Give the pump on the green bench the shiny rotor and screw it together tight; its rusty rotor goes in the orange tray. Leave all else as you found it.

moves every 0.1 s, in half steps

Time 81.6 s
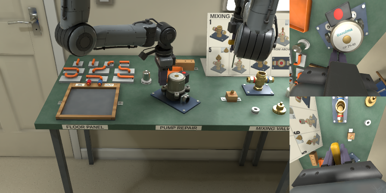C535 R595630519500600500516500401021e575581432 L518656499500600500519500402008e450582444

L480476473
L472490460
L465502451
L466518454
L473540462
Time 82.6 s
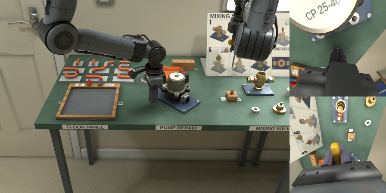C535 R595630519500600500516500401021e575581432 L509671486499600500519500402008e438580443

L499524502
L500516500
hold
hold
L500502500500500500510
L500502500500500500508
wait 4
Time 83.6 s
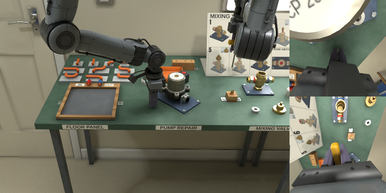C535 R595630519500600500516500401021e575581432 L509674486500600500519500402008e439580444

hold
hold
hold
hold
L500496500
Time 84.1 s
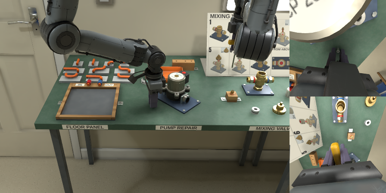C535 R595630519500600500516500401021e575581432 L509674486500600500519500402016e439580444

L500480500
L500460500
L498434499
L501414498
L503410499
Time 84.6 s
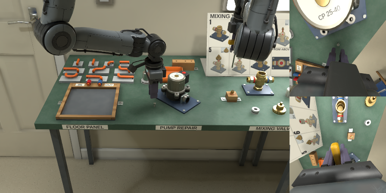C535 R595630519500600500516500401021e575581432 L509660486500600500519500402016e437579439

L508416502500504500500
L527430510501512503500
L548446517502522505500
L569468524501532507500
L580488528502540508500
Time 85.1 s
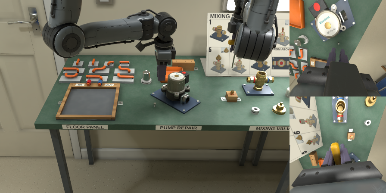C535 R595630519500600500516500401021e575581432 L518644489497600501503501400016e445581440

L595498531501548510500
L602500535500550509500
L595500531501546507500
L575500525501538507500
R497500501 L550500516500526504500
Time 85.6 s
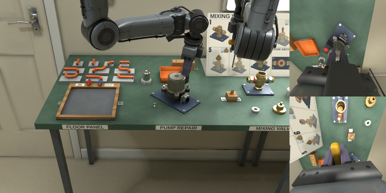C535 R595630519500600500516500401021e575581432 L543643497489599505461501408016e468583459

L531500510499514502500
L513500505500506500500
R500500500 L504500502500502500500
hold
hold
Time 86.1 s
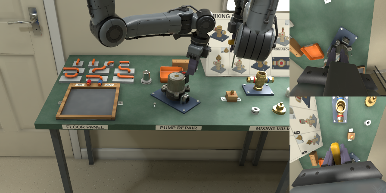C535 R595630520500600500516500401021e575581432 L547643499489599506455500411016e472582461

L498516499
L498534499
L500544500
L500546500
L500548500
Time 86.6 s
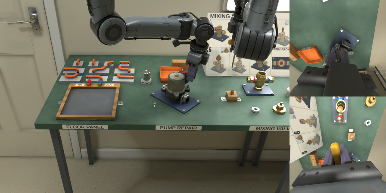C535 R595630520500600500516500401021e575581432 L547652499489599506455500411016e471582465

L500546500
L500538500
L500526500
L501514498
hold
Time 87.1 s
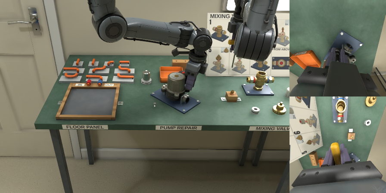C535 R595630520500600500516500401021e575581432 L547661499489599506455500411016e472581468

hold
hold
L500500500498500499484
hold
L500500500500500500500
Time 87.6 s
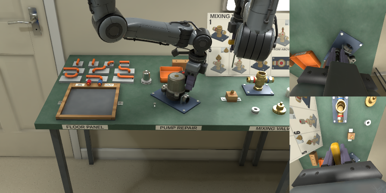C535 R595630520500600500516500401021e575581432 L547661499489599505455500411016e472581468

hold
hold
hold
L500498500
L500496500
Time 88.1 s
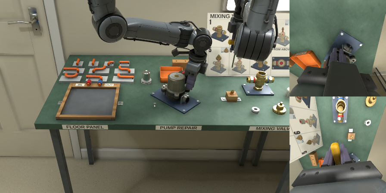C535 R595630520500600500516500401021e575581432 L547661499489599505455500411008e472581468

L500494500
L500494500
L500496500
L500496500
L500496500
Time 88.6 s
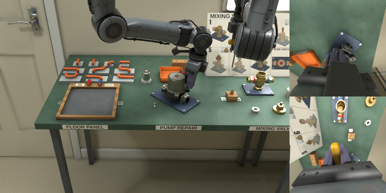C535 R595630520500600500516500401021e575581432 L547659499489599505455500411008e472581468

L500496500
L500486500
L500468500
L500452500
L498442499
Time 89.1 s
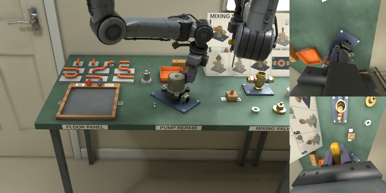C535 R595630520500600500516500401021e575581432 L547651499489599505455500411008e471582465

L489446496
L474458493
L453476486
L434492480
L416500475
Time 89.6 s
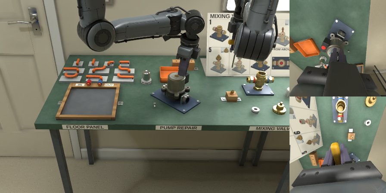C535 R595630520500600500516500401021e575581432 L535643495489599505455500411008e463583456

L403500470
L393500467
L389502465
L391502466
L395500468
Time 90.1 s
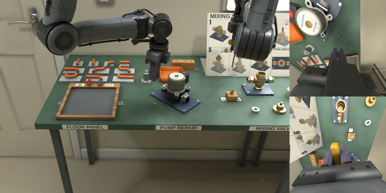C535 R595630520500600500516500401021e575581432 L506643486489599505455500411008e438579441

L403502470
L419506474
L437520482
L455542487
L473560492
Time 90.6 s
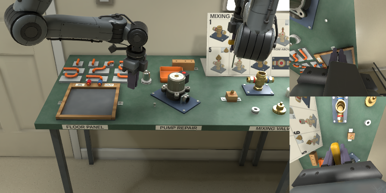C535 R595630520500600500516500401021e575581432 L487650480489599505455500411008e419570438

L489570496
L498576499
L501578498
L503568499
L502554501
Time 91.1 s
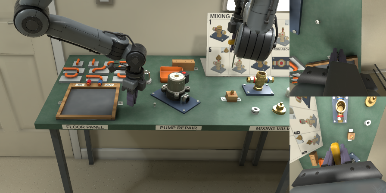C535 R595630520500600500516500401021e575581432 L487670480489599505455500411008e418571454

L499538502
L500526500
L500514500
L500506500
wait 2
L498502499500500500540
L498502499500500500540
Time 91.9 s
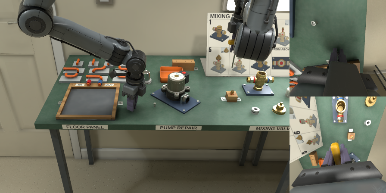C535 R595630520500600500516500401021e575581432 L487674480489599505455500411008e420572457

L498502499500500500540
L500502500500500500540
L500502500500500500540
L500500500500500500540
L498500499500500500540
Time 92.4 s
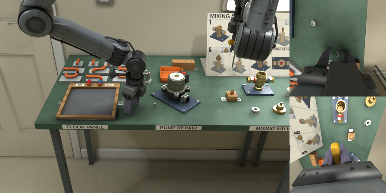C535 R595630520500600500516500401021e575581432 L487675480489599506455500411048e420572457

L500500500500500500540
L500500500500500500540
L500500500500500500539
hold
hold
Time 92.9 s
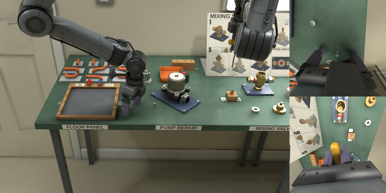C535 R595630520500600500516500401021e575581432 L486675480489599506455500411090e420572457

hold
hold
L500490500
L500474500
L501454498
